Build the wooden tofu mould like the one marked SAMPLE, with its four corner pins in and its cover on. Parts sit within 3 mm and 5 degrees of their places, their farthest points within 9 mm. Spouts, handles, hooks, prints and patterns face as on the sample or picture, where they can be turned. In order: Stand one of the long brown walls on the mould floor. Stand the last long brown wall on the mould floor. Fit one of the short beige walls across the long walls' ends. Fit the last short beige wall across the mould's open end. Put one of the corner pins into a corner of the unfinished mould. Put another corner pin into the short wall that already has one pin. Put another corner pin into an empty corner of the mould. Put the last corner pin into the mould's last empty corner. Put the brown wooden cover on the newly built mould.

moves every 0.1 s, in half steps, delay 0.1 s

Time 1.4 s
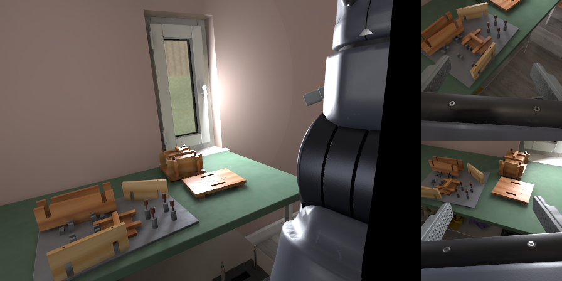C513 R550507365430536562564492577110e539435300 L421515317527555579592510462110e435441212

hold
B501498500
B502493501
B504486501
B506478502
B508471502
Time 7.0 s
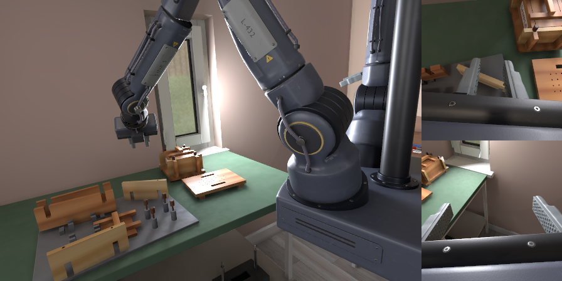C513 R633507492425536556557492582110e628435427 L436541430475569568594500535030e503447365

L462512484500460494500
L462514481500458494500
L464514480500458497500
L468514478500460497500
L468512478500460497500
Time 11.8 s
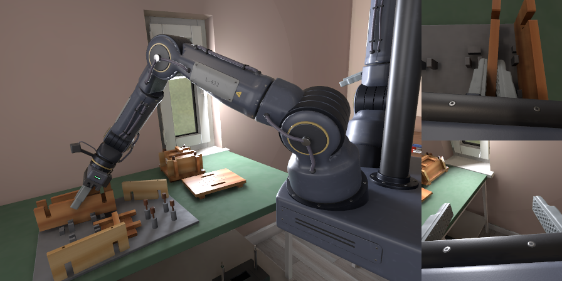C513 R633507492425536556557492582110e628435427 L392576402441575470455500589011e478481389

hold
L501496499
L501486499
L501472499
L501448501
L503428500
L501416499
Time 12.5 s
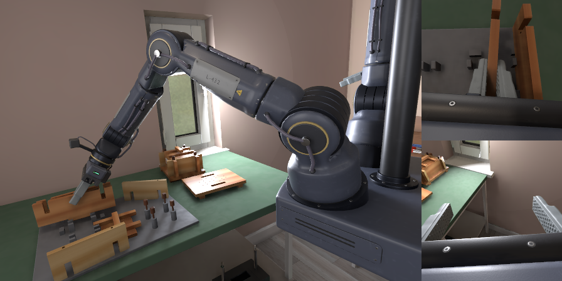C513 R632507492425536556557492582110e628435427 L392569402441575471455500589011e480475387

L501418499
L500434500
L500458500
L501480499
hold
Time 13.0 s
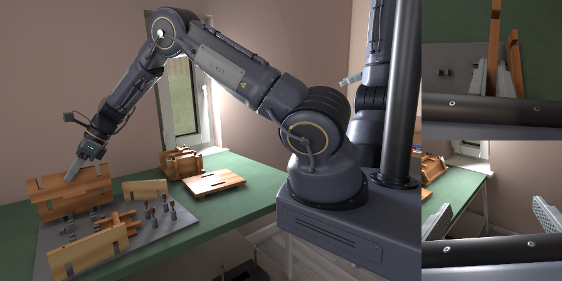C513 R633507492425536556557492582110e628435427 L392553402441576471455500589011e483469383

hold
hold
L511484506
L527470516
L554472536
L578486552e539468523
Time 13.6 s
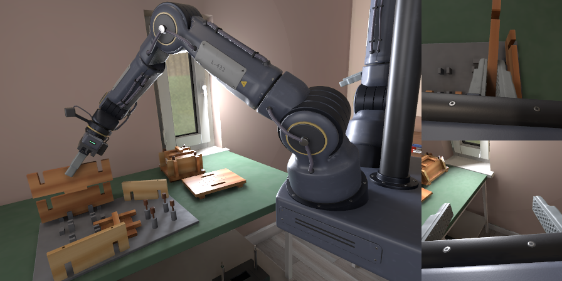C513 R632507492425536556557492582110e628435427 L396549404441575471455500589011e487465383

L594498563e542472532
L598502564e542476532
L598506561499502499500e538480530
L595506561e536484532
L596506563
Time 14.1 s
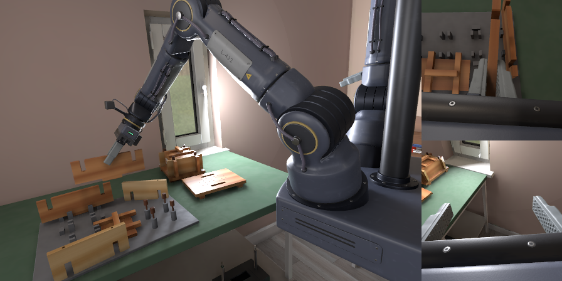C513 R633507492425536556557492582110e628434427 L419550420441575471456500590011e497459391

L599506566
L598504564
L598504564
L596504563
L598506564500502500500
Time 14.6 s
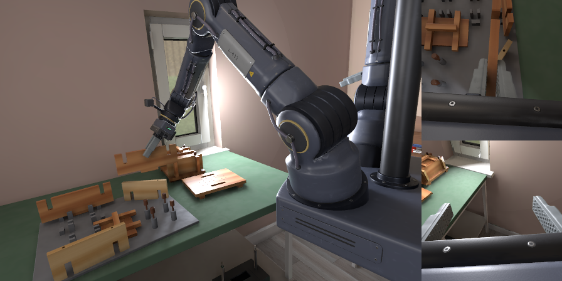C513 R633507492425536556557492582110e628435427 L444551436441575471456501590011e506458400

L598506564
L596506563
L596508563
L595512561
L592522561501502499500
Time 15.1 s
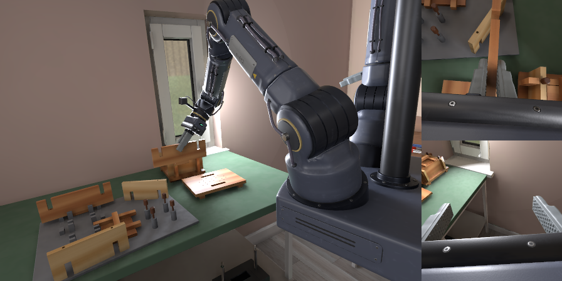C513 R633507492425536556557492582110e628435427 L469553453441575471457501590011e516461411

L587536558
L566552542
L542560526
L522556512
L508542503
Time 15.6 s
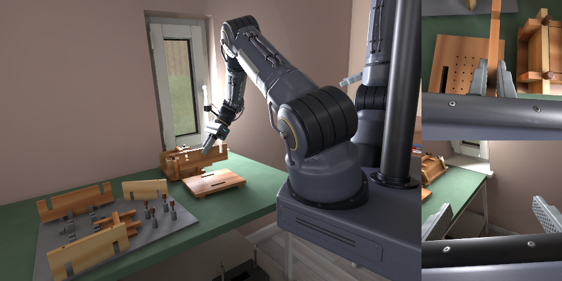C513 R633507492425536556557492582110e628435427 L486565465441576472457501590011e523470423

L501522499
hold
hold
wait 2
L499498496
hold
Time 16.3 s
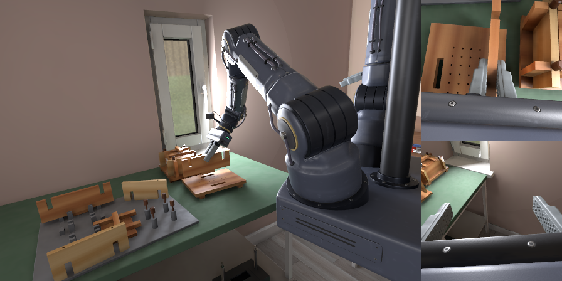C513 R633507492425536556557492582110e628435427 L487570465441576472458501591011e522472424

L497500497
hold
hold
hold
L500502497500500503500
L499508496
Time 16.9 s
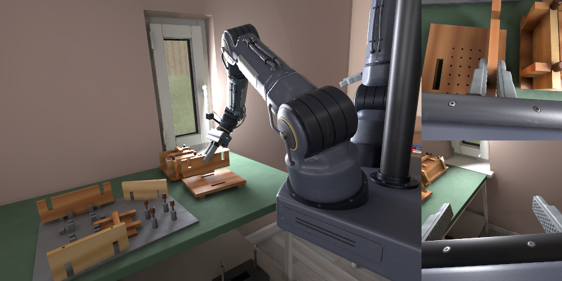C513 R633507492425536556557492582110e628435427 L487570465441576472458500591011e522472424

L500512494
L499512496
L500516497
L500520497
L500524494500500497500
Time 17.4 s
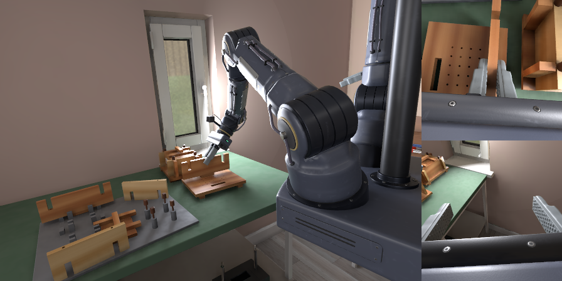C513 R633507492425536556557492582110e628435427 L487573465440575472458500591011e523474426

L500522494499500496500
L500518494
hold
L500510497499500499500
L500502497500500500500
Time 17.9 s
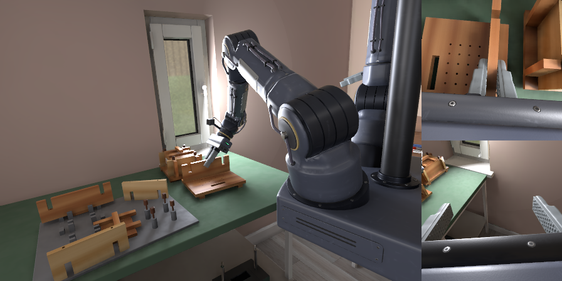C513 R633507492425536556557492582110e628434427 L486575465441575472458500591011e522475426

hold
hold
hold
L500500497500500500516
L500500497500500500520
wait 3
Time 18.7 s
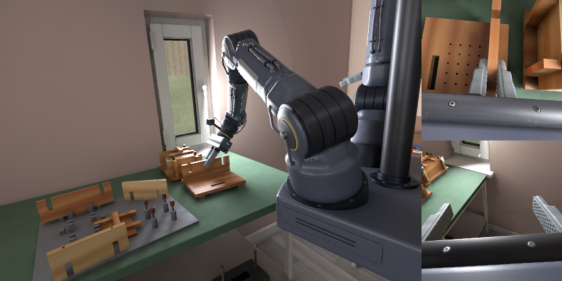C513 R633507492425536556557492582110e628435427 L487575465441575472458500591022e522475426

hold
hold
L500494497
L499476499
L493454496
L469440482e493462470
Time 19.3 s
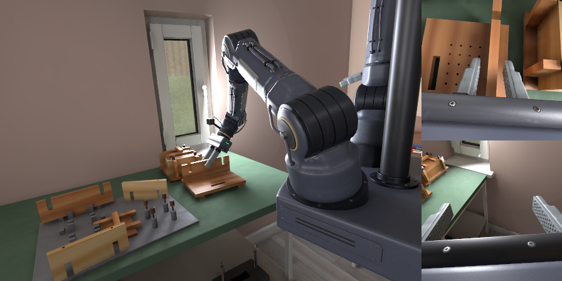C513 R633507492425536556557492582110e628435427 L486572465441575472458500591031e522472424

L443440466500498500500
L417454455500496500500
L405474450500496500500
L398488446500496500500
L398494446500496500500
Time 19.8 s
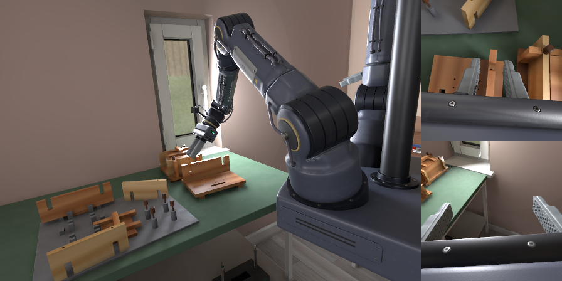C513 R633507492425536556557492582110e628435427 L468561455441575470456500590031e513465414

L401496446500494500500
L398496446500494500500
L401498446501496499500
L399498444503496500500
L396498444501494501500
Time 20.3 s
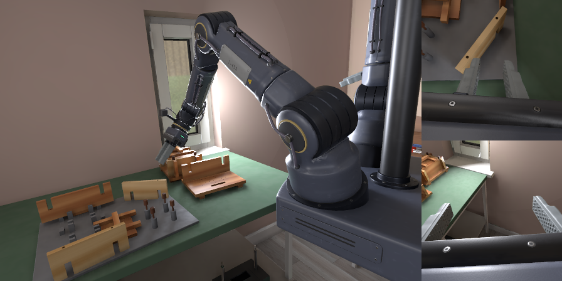C513 R633507492425536556557492582110e628435427 L442561442443576468452501588031e501466406

L399500447
L401500449500496500500
L401498446501496499500
L398498446501494499500
L402498447
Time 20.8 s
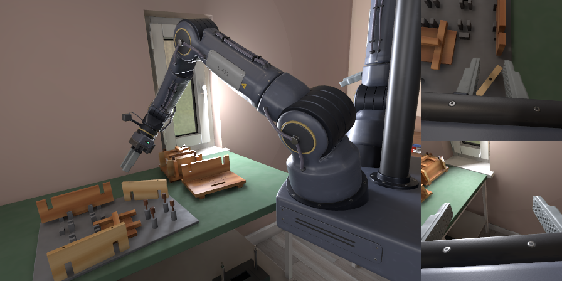C513 R633507492425536556557492582110e628435427 L415561429445576466448500585031e489473399

L399498447500496500500
L402498447501496501500
L410500453501496501500
L426504460
L450514474
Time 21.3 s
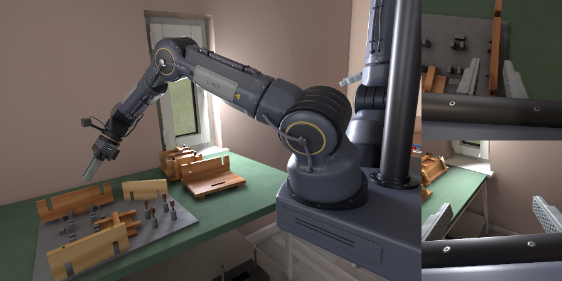C513 R633507492425536556557492582110e628435427 L391561416447577464444500583031e478485394

L473520484
L490514496
L499504499
hold
hold
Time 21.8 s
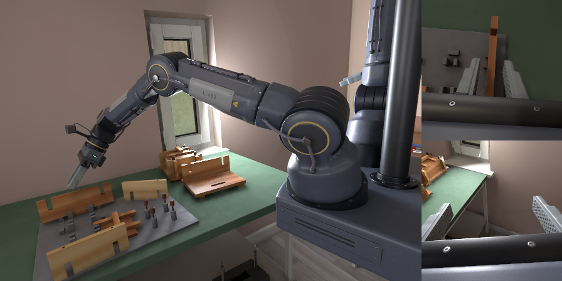C513 R633507492425536556557492582110e628435427 L385565413446577464445500583031e476489393

hold
hold
hold
L503498500
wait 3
L501512499
L500528500
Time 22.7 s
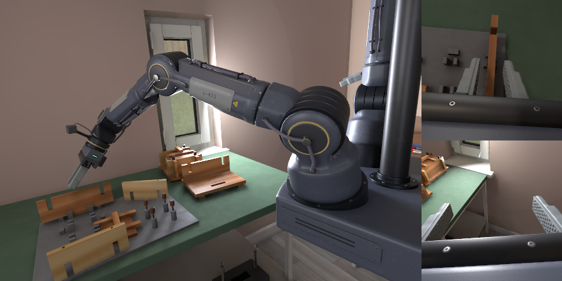C513 R633507492425536556557492582110e628435427 L385565414446577464445500583031e476489393

L500542500e497528514
L500542500
L503534500
L503524497
L501512499
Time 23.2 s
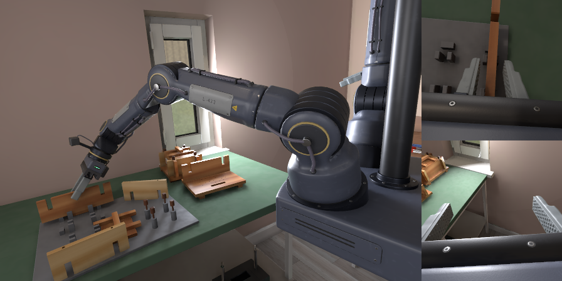C513 R633507492425536556557492582110e627435427 L385575414446577464445500583031e475495396

hold
hold
L501498499500500500469
hold
hold
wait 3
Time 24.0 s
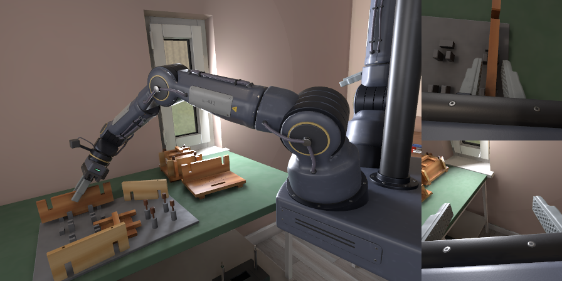C513 R633507492425536556557492582110e627435427 L385576414446577464445500583012e475496396

hold
hold
L501496499
L501486499
L501470499
L503446500
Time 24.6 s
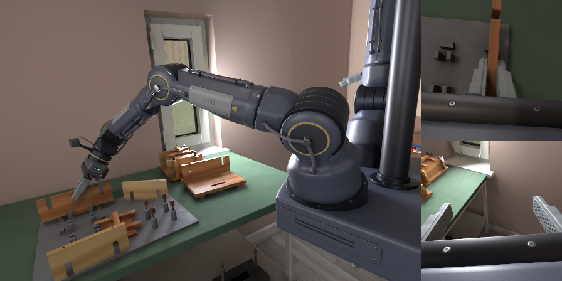C513 R632507492425536556557492582110e627435427 L385573414446577464445500583011e475494395

L503426500
L503414500
L501418499
L500436497
L501460499
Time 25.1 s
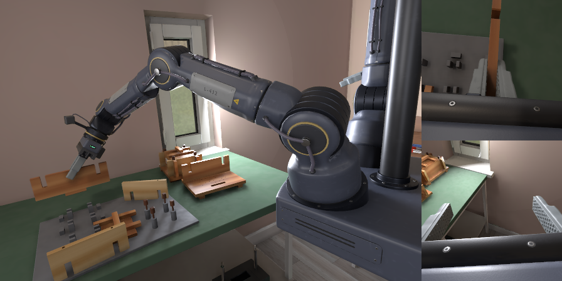C513 R633507492425536556557492582110e627435427 L385555414446577464445500583011e478485392

L501480499
hold
hold
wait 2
L514482503
L532470508
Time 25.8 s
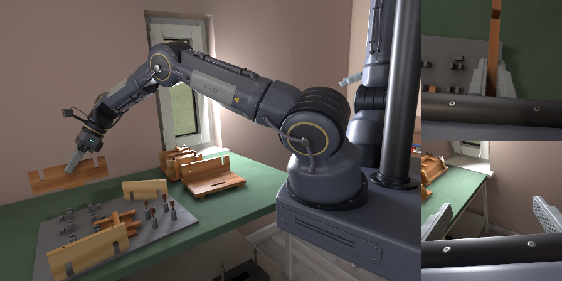C513 R633507492425536556557492582110e627435427 L385552414447577464445500583011e478483392

L566470517
L593488522500502500500e547432505
L610498528500504500500
L614504529500504500500
L613506528499504499500
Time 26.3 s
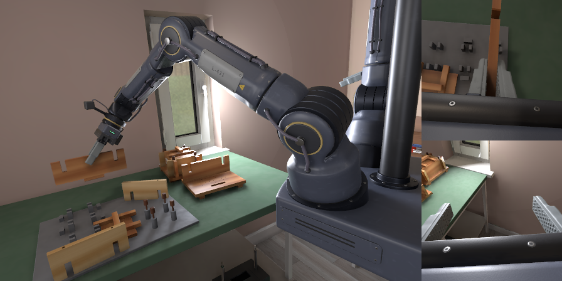C513 R633507492425536556557492582110e628435427 L406549419445576466446499584011e490466392

L615506530499504499500
L614504529500504500500
L614506529500504500500
L613506528500504500500
L615506530500504500500
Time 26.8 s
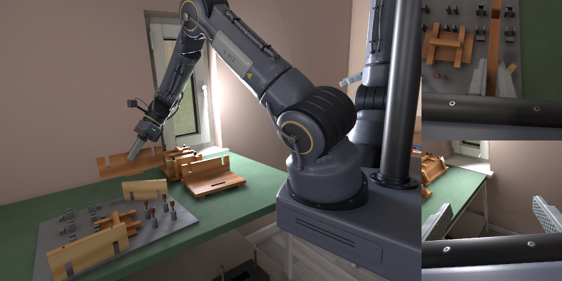C513 R633507492425536556557492582110e628435427 L435551427444576468450500587011e502457394

L615504530501504499500
L611506529500504497500
L611506529499504499500
L614508529500504500500
L613508528500504500500
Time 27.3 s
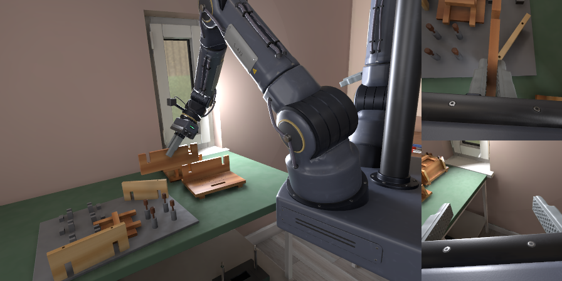C513 R633507492425536556557492582110e628435427 L464552435443576470453500589011e513453398

L610512528500504500500
L608524529500504500500
L601536525
L579552518501502499500
L554562512501502499500
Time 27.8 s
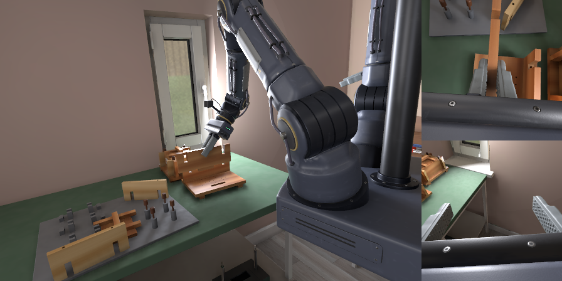C513 R633507492425536556557492582110e628435427 L492559442442576472456500590011e523456409

L527556505
L510542502
L501522499
hold
hold
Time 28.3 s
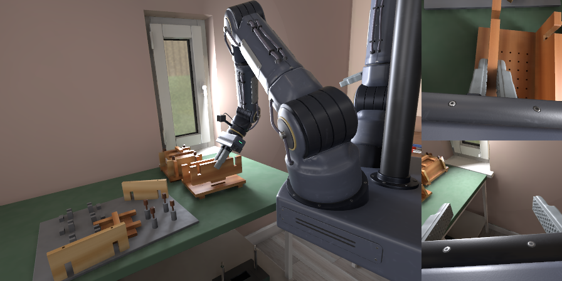C513 R633507492425536556557492582110e628435427 L497570443442576472457500590011e524461415

L499498499
hold
hold
L499500496
hold
hold
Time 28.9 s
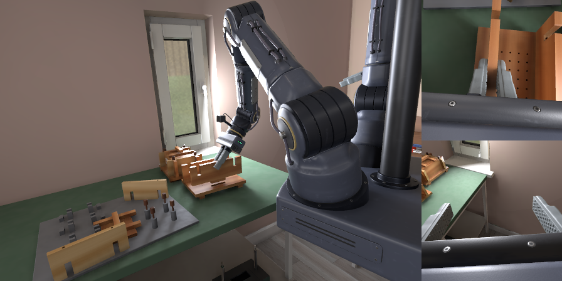C513 R633507492425536556557492582110e628435427 L497570443442577472457500590011e524461415

L499498499
hold
hold
L501504496
L501510496500502500500
L501512496
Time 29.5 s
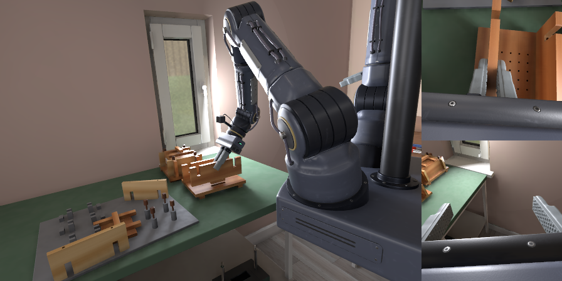C513 R633507492425536556557492582110e628435427 L496571443442577473457500590011e524461416

L500512497
L500514497499500499500
L500518497
L500520497500500497500
L499518496
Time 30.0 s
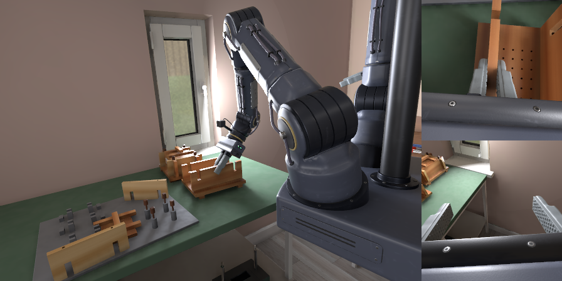C513 R633507492425536556557492582110e628435427 L496575443442577472458501591011e524464418

L499514496
hold
L500510497
L501504499500500500500
hold
hold
